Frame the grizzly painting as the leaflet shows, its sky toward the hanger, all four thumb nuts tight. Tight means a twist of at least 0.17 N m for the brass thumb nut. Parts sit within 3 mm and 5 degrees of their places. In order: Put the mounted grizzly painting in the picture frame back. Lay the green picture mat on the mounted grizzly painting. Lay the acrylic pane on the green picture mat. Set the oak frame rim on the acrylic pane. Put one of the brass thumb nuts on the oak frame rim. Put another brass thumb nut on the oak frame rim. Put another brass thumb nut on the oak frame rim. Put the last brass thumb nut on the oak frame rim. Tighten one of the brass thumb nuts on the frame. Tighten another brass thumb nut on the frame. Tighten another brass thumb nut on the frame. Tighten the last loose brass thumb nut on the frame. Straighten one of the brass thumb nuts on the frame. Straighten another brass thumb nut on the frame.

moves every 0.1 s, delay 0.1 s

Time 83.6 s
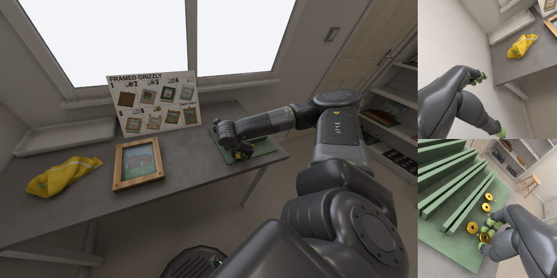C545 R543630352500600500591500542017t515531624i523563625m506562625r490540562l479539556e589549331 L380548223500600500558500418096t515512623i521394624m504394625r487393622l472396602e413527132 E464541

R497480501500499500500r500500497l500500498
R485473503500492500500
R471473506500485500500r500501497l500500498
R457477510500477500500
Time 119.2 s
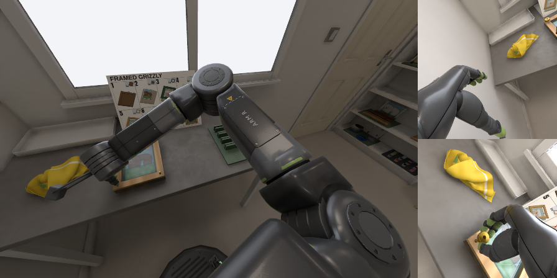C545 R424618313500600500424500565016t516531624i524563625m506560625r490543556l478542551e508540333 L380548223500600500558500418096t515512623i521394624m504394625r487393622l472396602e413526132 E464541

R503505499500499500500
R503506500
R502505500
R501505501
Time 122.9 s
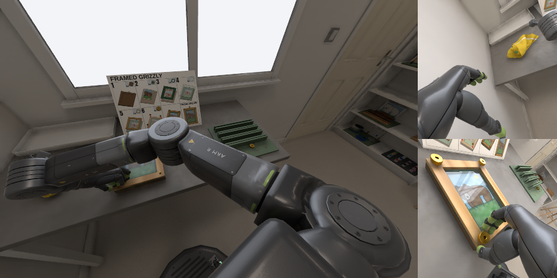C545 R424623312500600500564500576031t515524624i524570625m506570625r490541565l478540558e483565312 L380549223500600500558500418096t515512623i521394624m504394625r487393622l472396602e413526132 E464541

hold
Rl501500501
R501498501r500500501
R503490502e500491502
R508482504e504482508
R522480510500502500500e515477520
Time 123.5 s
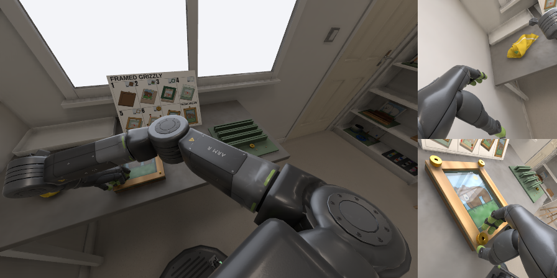C545 R425620312500600500564500577031t515524624i524570625m506570625r490541566l479539559e483561314 L380549223500600500558500418096t515512623i521394624m504394625r487393622l472396602e414526132 E464541

R538483516500504500500e527478531
R549486521500505500500e536476536
R552489523500505500500e537469532
R553492523499506500500e539461527
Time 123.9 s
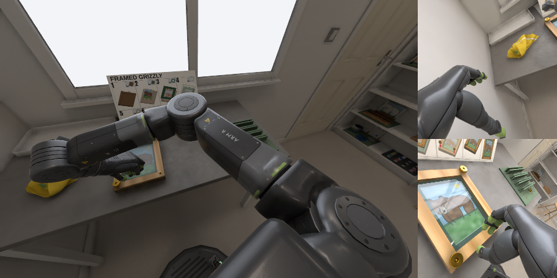C545 R442614320499600500569500573031t515524624i524570625m506570625r490541566l479539559e496551327 L380548223500600500558500418096t515512623i521394624m504394625r487393622l472396602e413526132 E464540

R554493523499507500500e538459521
R555494523499508499500e541463518
R555496523500508499500e540468514
R555497524500508499500e543478514
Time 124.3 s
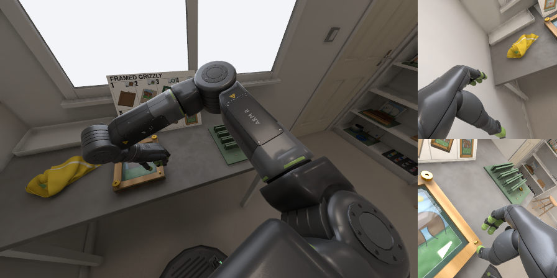C545 R464612329499600500576500565031t515524624i524570625m506570625r490541566l479539559e513536334 L380548223500600500558500418096t515512623i521394624m504394625r487393622l472396602e413527132 E464540

R554498523500508499500e547489515
R554499523499508500500e550495514
R554500523499508500500e551497511
R553499523500508500500
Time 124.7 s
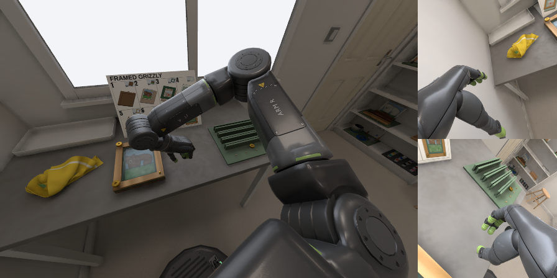C545 R486612337499600499582501557031t515524624i524570625m506570625r490541566l479539559e534532340 L380548223500600500558500418096t515512623i521394624m504394625r487393622l472396602e413527132 E464541

R553500523500508499500
R554502523500508499500
R553502523500508499500
R554503523500508500500
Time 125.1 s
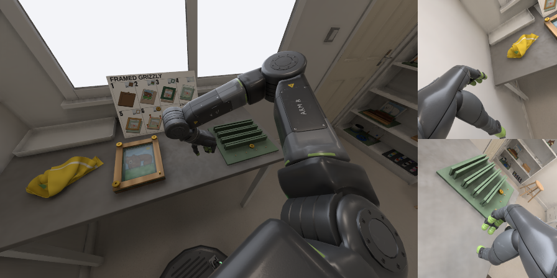C545 R507613347499600500588501547031t515524624i524570625m506570625r490541566l479539559e555534340 L380549223500600500558500418096t515512623i521394624m504394625r487393622l472396602e413527132 E464541

R553503523500507500500
R553504524501507500500
R553504523501507499500
R553505523500507499500
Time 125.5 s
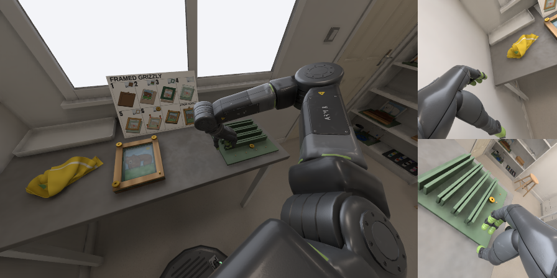C545 R529615356499600500593501538031t515524624i524570625m506570625r490541566l479539559e577538336 L380549223500600500558500418096t515512623i521394624m504394625r487393622l472396602e413527132 E464541

R553505523500507499500
R553507523500506500500e542522480
R552509522501506500500e539523478
R549510521501505500500e532521478
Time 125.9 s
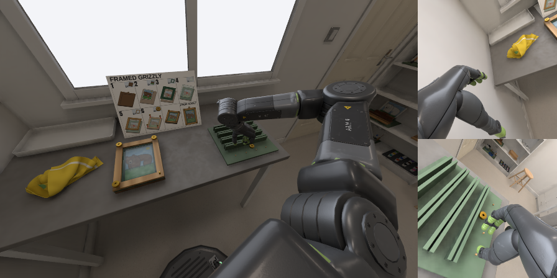C545 R550617364499600500596501530031t515524624i524570625m506570625r490541566l479539559e594546327 L380548223500600500558500418096t515512623i521394624m504394625r487393622l472396602e412527132 E464540

R543510519500504499500e523517481
R532510515500502499500
R521509510
R510505505
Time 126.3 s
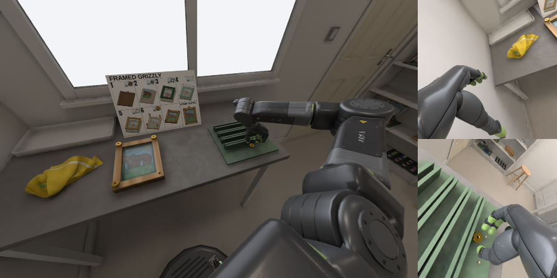C545 R564621370499600499597501526031t515524624i524570625m506570625r490541566l479539559e602551321 L380548223500600500558500418096t515512623i521394624m504394625r487393622l472396602e412527132 E464540

hold
hold
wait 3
R498500501
hold
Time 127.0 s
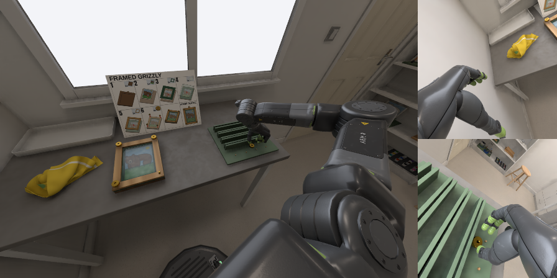C545 R565622371500600500597500526031t515524624i524570625m506570625r490541566l479539559e602551321 L380548223500600500558500418096t515512623i521394624m504394625r487393622l472396602e412527132 E464541

hold
R499499500
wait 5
R500505500
R500511500
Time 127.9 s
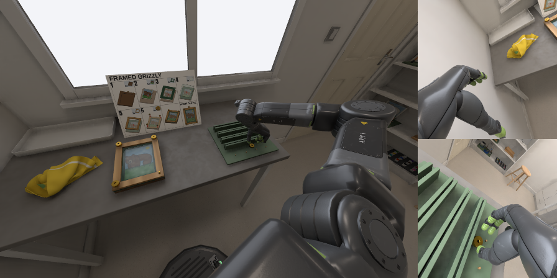C545 R565622371500600500597500526031t515524624i524570625m506570625r490541566l479539559e602551321 L380548223500600500558500418096t515512623i521394624m504394625r487393622l472396602e412527132 E464541

R500514501
R500513501
R500512500
R500510500e498504501
